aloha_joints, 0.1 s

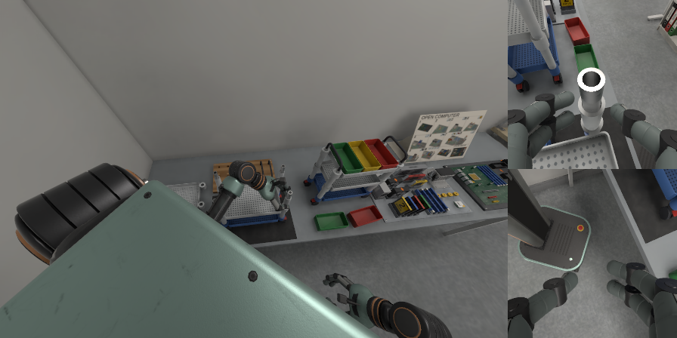R joints -34 14 135 36 -95 -7, 231 -169 215, -1 42 -91, 94 32 14, 30, tips 0 -24 145, 12 23 146, -12 23 147. L joints -11 0 120 40 -86 29, 419 86 264, 31 -64 -70, -91 -41 -3, 37, tips 0 27 145, 12 -27 146, -12 -26 146. Torso joints 879. Base. Head 33 55. Camera 112 39 878, 48 31 -82, 55 -84 0
[-0.196, -0.007, 2.093, 0.693, -1.503, 0.501, 0.29, 0.000, 0.027, 0.145, 0.012, -0.027, 0.146, -0.012, -0.026, 0.146, -0.597, 0.250, 2.362, 0.636, -1.662, -0.117, 0.23, 0.000, -0.024, 0.145, 0.012, 0.023, 0.146, -0.012, 0.023, 0.147, 0.879, 0.000, 0.000, 0.000, 0.577, 0.960]

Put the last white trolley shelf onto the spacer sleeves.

[-0.201, 0.022, 2.106, 0.717, -1.500, 0.518, 0.30, 0.000, 0.028, 0.145, 0.012, -0.027, 0.146, -0.012, -0.027, 0.146, -0.597, 0.249, 2.362, 0.635, -1.663, -0.118, 0.24, 0.000, -0.024, 0.145, 0.012, 0.024, 0.146, -0.012, 0.023, 0.146, 0.879, 0.000, 0.000, 0.000, 0.576, 0.960]
